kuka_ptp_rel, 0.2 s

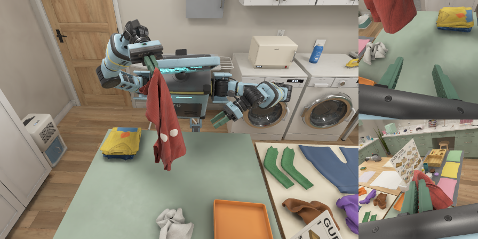R joints 156 19 -62 70 75 -73 30, 602 -52 589, 84 45 -31, 48 -88 0, 4. L joints 142 71 -86 120 127 -52 -44, 466 177 269, 29 -79 -54, -94 -13 -31, 54. Torso joints 344. Base. Camera 1199 71 869, -78 -6 -62, -7 100 -1

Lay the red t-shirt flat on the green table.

R: PTP_REL {A1 -0.72, A2 0.44, A3 -0.55, A4 1.51, A5 -0.98, A6 -0.35, A7 1.42}
R: GRIP(0.0)
L: PTP_REL {A1 0.10, A2 -0.58, A3 -0.75, A4 2.48, A5 -3.76, A6 5.98, A7 8.58}
